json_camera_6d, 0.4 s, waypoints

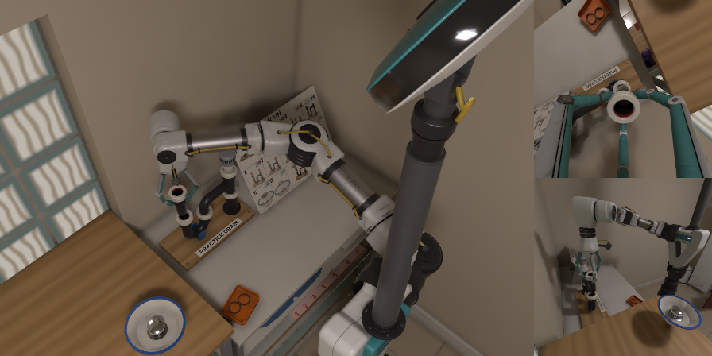R -265 58 1562, 0 64 77, -97 -18 15, 38, tips 0 -25 198, 22 14 199, -21 13 199. Base. Camera 1522, 0 -64 -77
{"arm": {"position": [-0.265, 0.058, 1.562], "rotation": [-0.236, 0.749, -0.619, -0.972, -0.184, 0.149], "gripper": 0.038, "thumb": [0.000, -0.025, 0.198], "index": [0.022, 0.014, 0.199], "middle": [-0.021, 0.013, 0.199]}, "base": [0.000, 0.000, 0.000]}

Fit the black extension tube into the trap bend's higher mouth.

{"arm": {"position": [-0.264, 0.063, 1.581], "rotation": [-0.237, 0.752, -0.615, -0.972, -0.185, 0.148], "gripper": 0.023, "thumb": [0.000, 0.006, 0.188], "index": [-0.018, -0.011, 0.180], "middle": [0.018, -0.010, 0.181]}, "base": [0.000, 0.000, 0.000]}
